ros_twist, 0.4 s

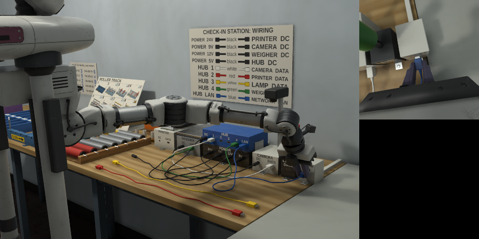R 867 -421 42, 51 1 -86, -1 -100 -1, 17. Base. Camera -359 -1030 523, 71 67 -21, 68 -73 -4

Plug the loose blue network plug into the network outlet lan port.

twist: {linear: {x: 0.025, y: 0.000, z: 0.000}, angular: {x: 0.00, y: 0.00, z: 0.00}}
gripper: {position: 0.000}
cmd_vel: {linear: {x: 0.000, y: 0.000}, angular: {z: 0.000}}
